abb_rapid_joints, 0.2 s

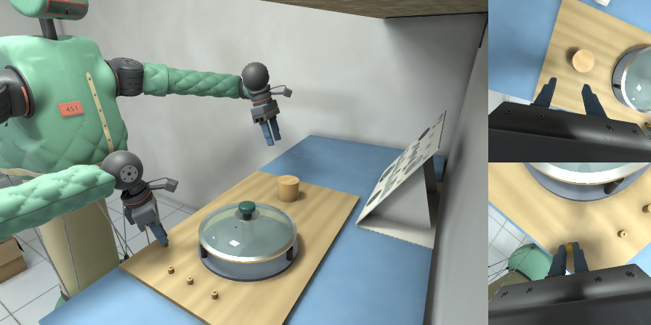R joints 63 53 -76 129 -114 78 23, 611 -133 861, 18 23 -96, 78 -62 0, 14. L joints 71 59 -64 122 -110 94 62, 717 286 1014, 31 2 -95, 7 -100 0, 50. Torso joints 642. Base. Camera 1123 -537 1325, -49 78 -39, 85 53 -3
T_ROB_R: MoveAbsJ [63.0,52.6,-75.6,129.2,-114.1,78.5,22.8], vmax, fine, tool0;
T_ROB_R: g_MoveTo 13.9;
T_ROB_L: MoveAbsJ [70.9,58.6,-64.1,121.6,-110.5,94.4,61.8], vmax, fine, tool0;
T_ROB_L: g_MoveTo 49.7;
Set_torso [642.2];
Set_base [0.0,0.0,0.0];

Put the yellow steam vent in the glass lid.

T_ROB_R: MoveAbsJ [63.8,52.6,-75.0,129.7,-113.0,79.3,23.1], vmax, fine, tool0;
T_ROB_R: g_MoveTo 0.0;
